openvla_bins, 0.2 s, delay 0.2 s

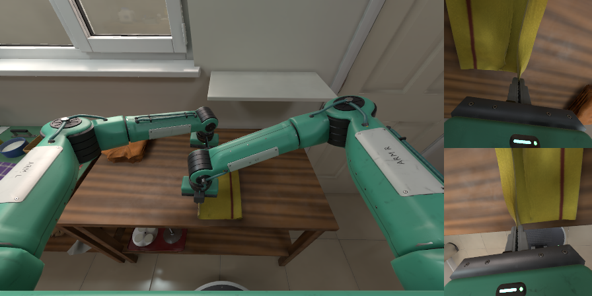R -81 186 620, -13 65 75, 99 8 10, 3. L -82 30 776, -12 63 77, -99 -8 -9, 2. Base. Head 0 45. Camera 682, 0 -70 -71

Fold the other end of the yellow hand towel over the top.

148 129 131 128 123 133 0 148 130 130 128 123 133 0 128 128 128 128 128
